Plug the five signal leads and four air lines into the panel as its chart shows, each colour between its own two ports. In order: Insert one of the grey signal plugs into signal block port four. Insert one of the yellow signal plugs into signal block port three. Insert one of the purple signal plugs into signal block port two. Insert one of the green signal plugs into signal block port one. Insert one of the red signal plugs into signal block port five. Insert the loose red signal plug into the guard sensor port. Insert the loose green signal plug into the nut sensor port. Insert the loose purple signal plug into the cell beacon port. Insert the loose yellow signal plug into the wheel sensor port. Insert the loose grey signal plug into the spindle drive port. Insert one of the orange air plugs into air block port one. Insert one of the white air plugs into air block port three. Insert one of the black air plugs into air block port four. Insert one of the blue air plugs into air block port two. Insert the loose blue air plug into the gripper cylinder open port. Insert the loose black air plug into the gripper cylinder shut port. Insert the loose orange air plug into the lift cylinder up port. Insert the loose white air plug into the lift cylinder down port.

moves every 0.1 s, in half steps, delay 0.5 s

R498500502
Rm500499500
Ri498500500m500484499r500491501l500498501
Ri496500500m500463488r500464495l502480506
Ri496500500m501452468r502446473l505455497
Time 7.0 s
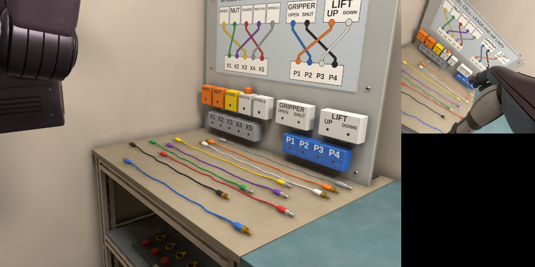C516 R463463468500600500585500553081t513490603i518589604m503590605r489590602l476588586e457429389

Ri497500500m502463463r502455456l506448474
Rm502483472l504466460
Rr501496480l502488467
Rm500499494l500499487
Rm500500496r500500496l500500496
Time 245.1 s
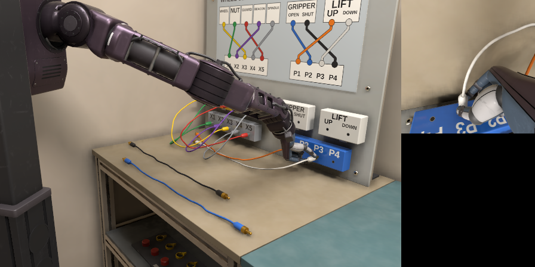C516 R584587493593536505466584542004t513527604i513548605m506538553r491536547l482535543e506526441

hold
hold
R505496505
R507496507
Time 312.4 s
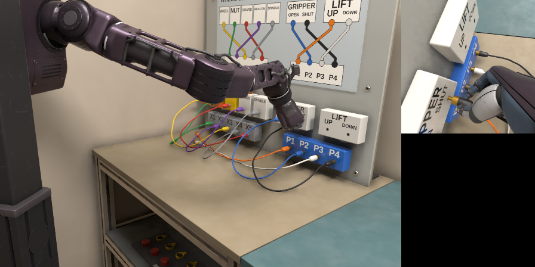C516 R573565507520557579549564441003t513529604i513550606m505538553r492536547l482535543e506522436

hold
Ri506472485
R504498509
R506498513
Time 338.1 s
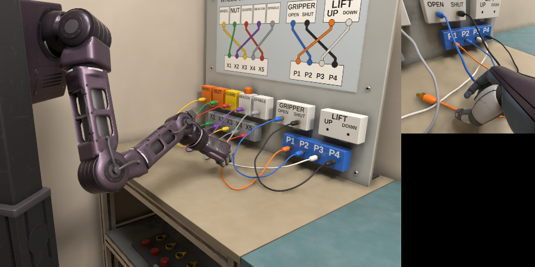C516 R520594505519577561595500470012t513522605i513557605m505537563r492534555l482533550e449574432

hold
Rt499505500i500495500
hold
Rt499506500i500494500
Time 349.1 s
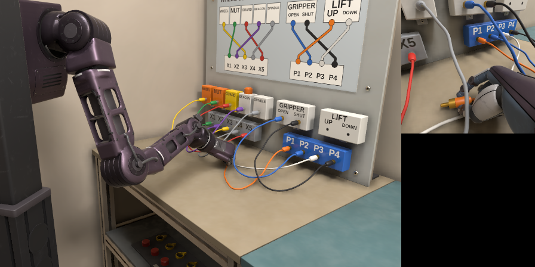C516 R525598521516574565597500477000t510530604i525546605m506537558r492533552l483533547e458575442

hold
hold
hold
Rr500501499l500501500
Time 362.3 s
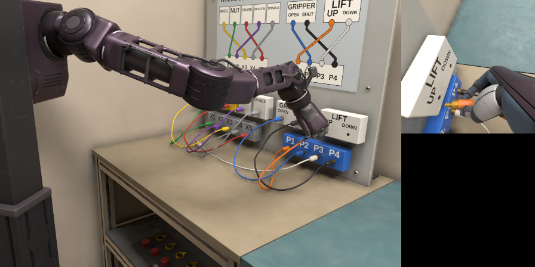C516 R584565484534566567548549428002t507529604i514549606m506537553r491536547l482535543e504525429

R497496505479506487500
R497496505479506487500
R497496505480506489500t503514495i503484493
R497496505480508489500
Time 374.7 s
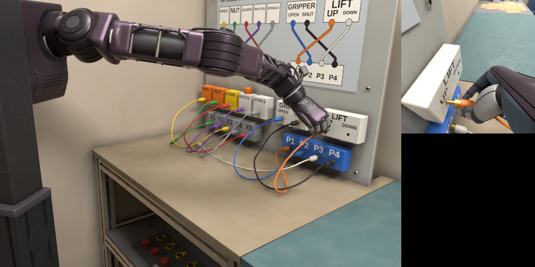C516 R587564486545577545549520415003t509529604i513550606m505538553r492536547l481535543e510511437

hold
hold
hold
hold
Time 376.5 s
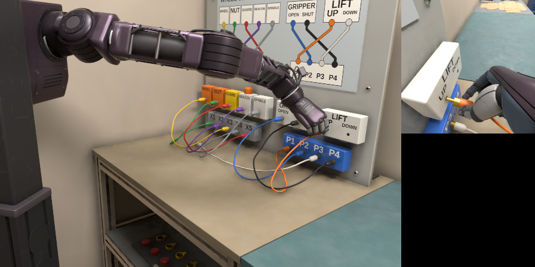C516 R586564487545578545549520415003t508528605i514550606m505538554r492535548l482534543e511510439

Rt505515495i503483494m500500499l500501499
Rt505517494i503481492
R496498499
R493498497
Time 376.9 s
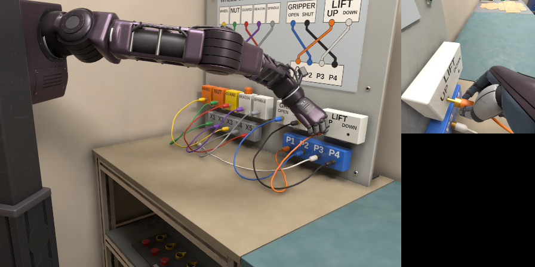C516 R587564487545578545549520415002t507529605i513550606m505538554r492536548l482534543e511509439

R491502494t507514495i498486494
Rt508509498i496492497
Rt509507499i496494498
Rt510509498m500500501l500500501
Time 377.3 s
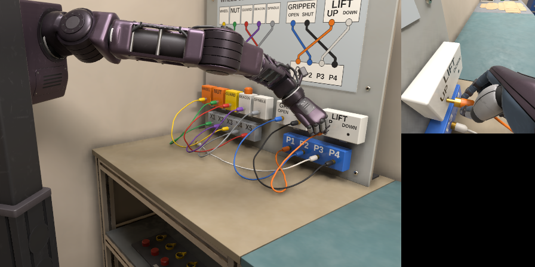C516 R587564487545577545549520415000t506530604i518548606m505538553r492536547l482535543e511509439

Rt507510498i501491497
Rt503510497r500499501l500499501
hold
hold
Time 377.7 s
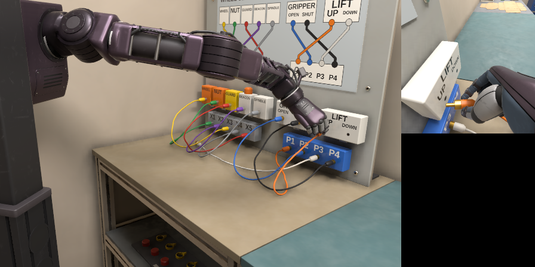C516 R586565486545578545549520415003t507529604i514550606m505538553r492536547l482535543e510512437

hold
Rt500510497
hold
hold
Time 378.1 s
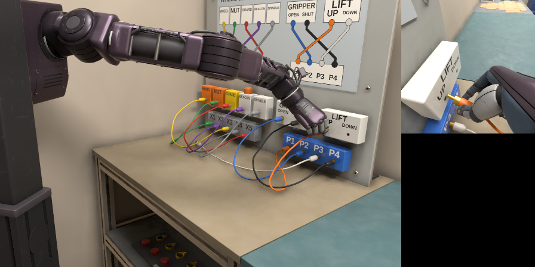C516 R586565486545578545549520415003t511528605i513550606m505538554r492536548l481535544e510512437

hold
hold
hold
hold
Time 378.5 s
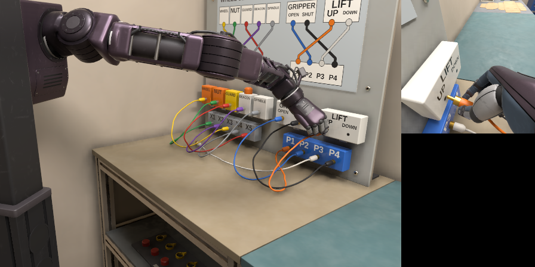C516 R586565486545578545549520415003t509528604i514550606m505538554r492535548l481534544e510512437

hold
hold
hold
R496502499
R496504499
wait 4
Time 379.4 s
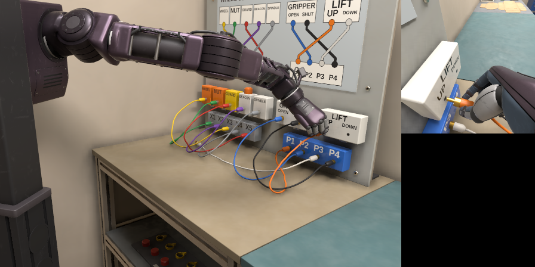C516 R586565486545577545549520415003t508529604i514550606m505538554r492535548l481534544e510512437

R498498500
hold
R500496500
R500496502
R502498502
R503498504
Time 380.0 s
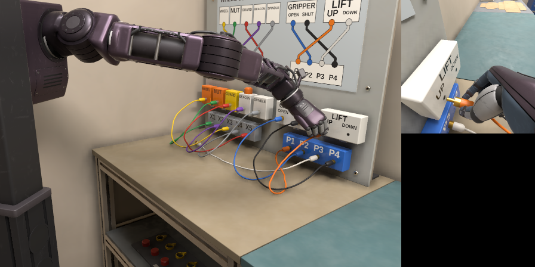C516 R586565486545577545549520415003t508529604i514550606m505538554r492535548l481534544e510512437

R503498504
R501498504
hold
hold
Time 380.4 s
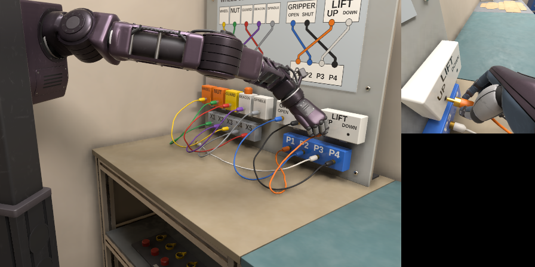C516 R587565486545578545549520415003t508529604i514550606m505538554r492535548l481534544e511511438

hold
R498496500
R500494500
R500494502
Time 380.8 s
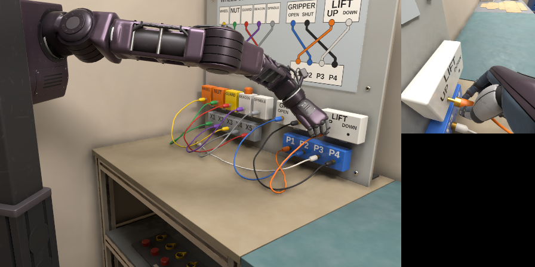C516 R587565487545577545549520415003t508529604i514550606m505538554r492535548l481534544e511508440

R500494502t503510497i502488496
R500494502t504512496i502486495r499501499
R500494502t504513496i502485494m500500499
Rt505515495i502483493l500501499
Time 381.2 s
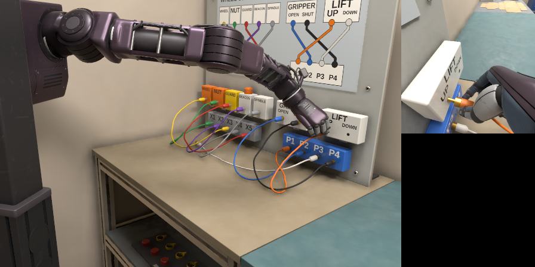C516 R588565487545578545549520415003t508529604i514550606m505538554r492535548l481534544e511508440

Rt505516495i503482493
Rt506517494i504481492
hold
R499496504i502482493
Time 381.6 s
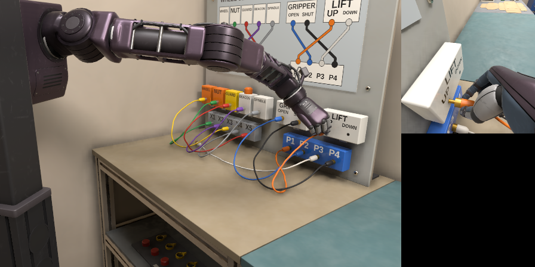C516 R588564487545578544549520415002t507529604i514550606m505538554r491536548l481534544e512507441

hold
hold
R498498502
hold
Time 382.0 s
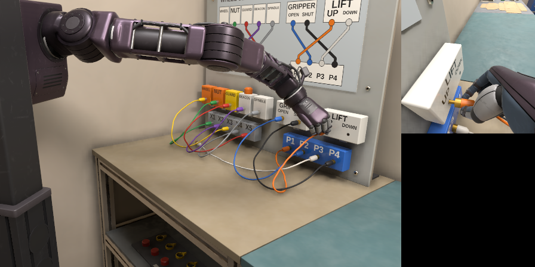C516 R588564487545578544549520415002t507529604i513550606m505538553r491536547l481535543e512507441

hold
R499498504
R501498506
R501498508
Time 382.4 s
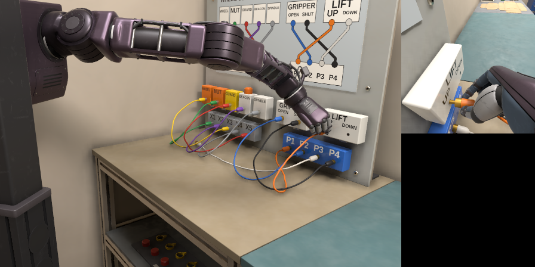C516 R588564487545578544549520415001t507530604i515550606m505538553r491536547l481535543e512506441

R501498508t508515495
R501498508
hold
hold
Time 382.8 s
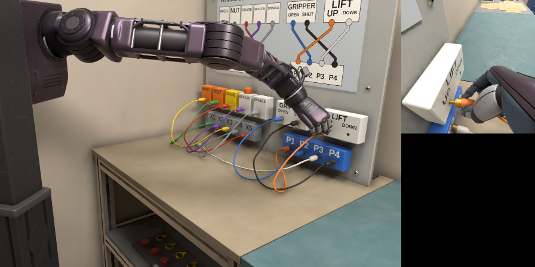C516 R588564487545578544549520415001t506530603i515550606m505538553r491536547l481535543e512505442

R497498509502504500500
R495498509502508500500
R496498511500508500500
R496496511500506500500
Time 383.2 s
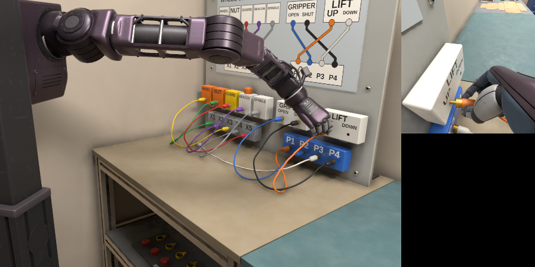C516 R589564487545578544549520415001t506531603i514550606m505538553r491536547l481535543e512503444

R498496511t509515495
R502498510
hold
hold
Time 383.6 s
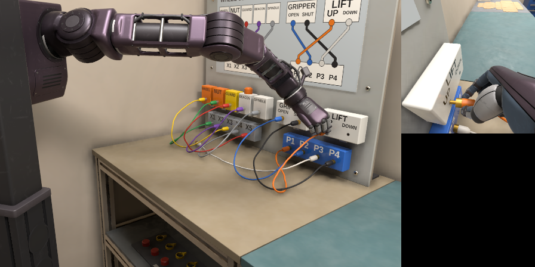C516 R588564487547578542545520413001t506531603i514550606m505538553r491536547l481535543e513501446

hold
R504496509t508519493i503477490
R506496513t509526488i505470484
Rt509527487i505469483
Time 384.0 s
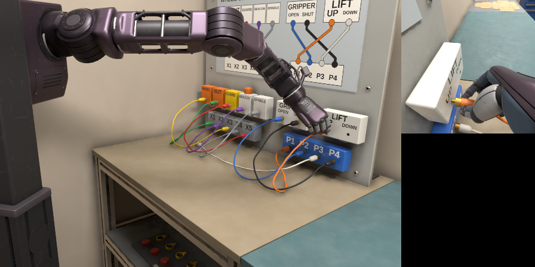C516 R588564488547578542544521412001t508530604i514551606m505538553r491536547l481535543e513499448

hold
R504498509i506470484
hold
hold
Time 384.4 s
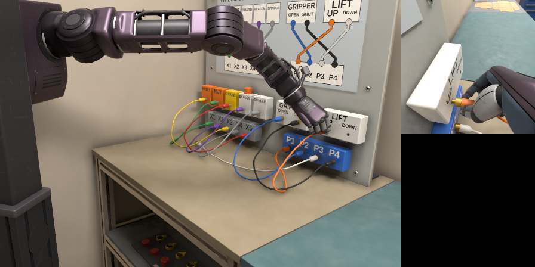C516 R589564488547578542544521412001t507530604i513550606m505538553r491536547l481535543e513498449

R504498513
R507498517
R510496521
R510496523
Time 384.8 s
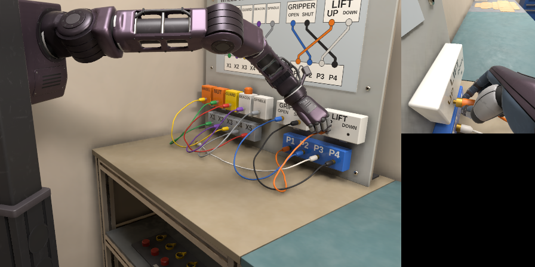C516 R589564488547578542544521412000t507531603i513551606m505538553r491536547l481535543e513498450

R510498521t513525489
Rt510526488
hold
hold
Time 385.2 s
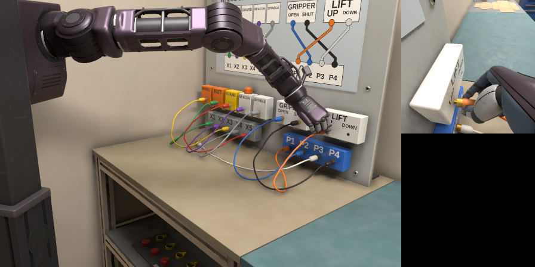C516 R589564489547578541543520412000t505532603i513551606m505538553r491536547l481535543e513497452

hold
hold
hold
R499500508
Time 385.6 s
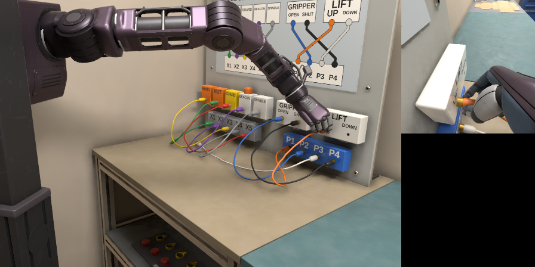C516 R590564490547578541543520412000t506532603i513551606m505538553r491536547l481535543e513496454

R496500503
R492502499
R489502496
hold
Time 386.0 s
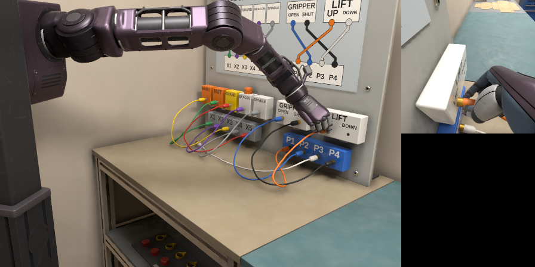C516 R590564490547578541543520412000t505532603i513551606m505538553r491536547l481535543e513496454

hold
R492500499
hold
hold
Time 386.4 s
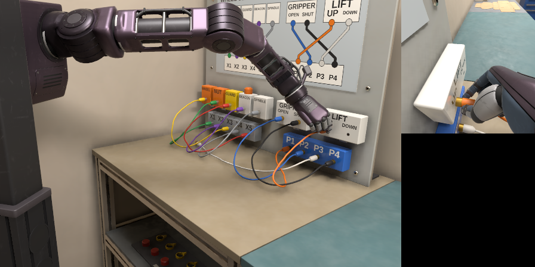C516 R590564489547578542544521413000t508531603i514551606m505538553r491536547l481535543e513498450

R496496499
hold
hold
hold
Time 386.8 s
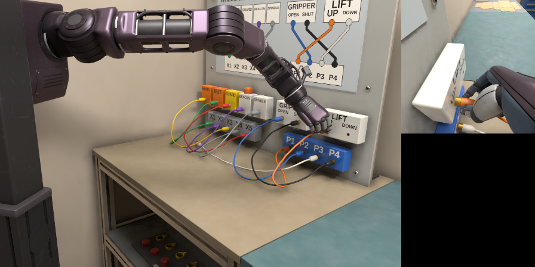C516 R589564489547577542544521413001t508531603i514551606m505538553r491536547l481535543e513498449

hold
Rt506528487
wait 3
Rt503515495i502483494
R491500497t501500500i500499500
Rt500498500i500502500
Rt500496500i500504500
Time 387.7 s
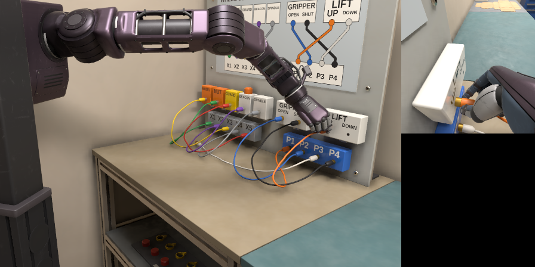C516 R590564489547577542544521413000t508531604i514551606m505538553r491536547l481535543e513498449

Rt501490500i500509499m500500502r500500501l500500501
Rt503489500i499509498m500498504r500498505l501498504
Rt504492500i499505499m500498506r500499503l500499503
Rt503497500i499501500m500499506r500498505l501498504
Ri500498500m500500505r500499504l500500502
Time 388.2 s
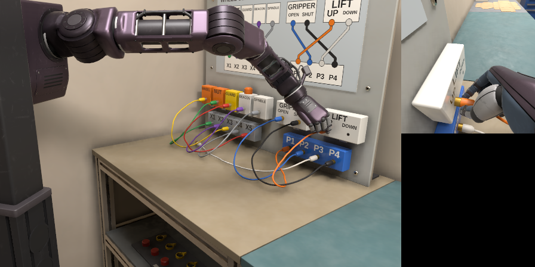C516 R589564489547577542544521413004t508529604i514553607m505538553r491536547l481535543e513498449

Rt501500500m500501504l500500502
Ri500499500m500500502l500500501
Rm500501501r500500501l501500501
Rl501500501
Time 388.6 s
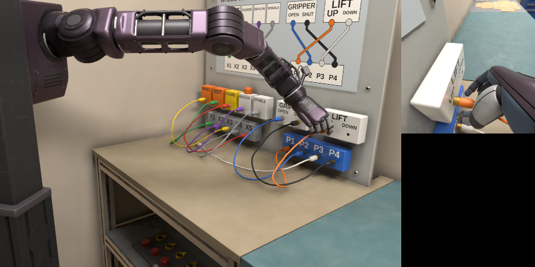C516 R589564489547578542544521413017t511519604i513561605m505536557r491535551l481534546e513499448

hold
R493490493502498498500l500500501
R486480488506494497500e485586426
R479474483507492495500e473622417
R467456484509486494500
R449430499511474492500
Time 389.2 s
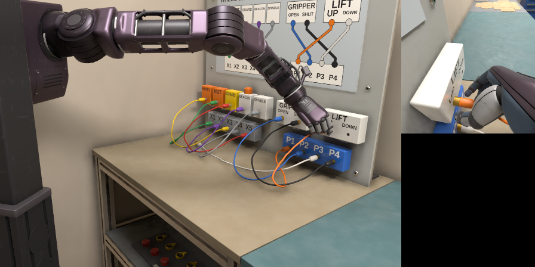C516 R589564489547578542544521413017t512519604i513560605m505537562r491534555l482533549e513499448

R438420515513460492500e466542437
R435428532512448490500e470524446
R435444544512440490500e474520458
R436456550510438490500
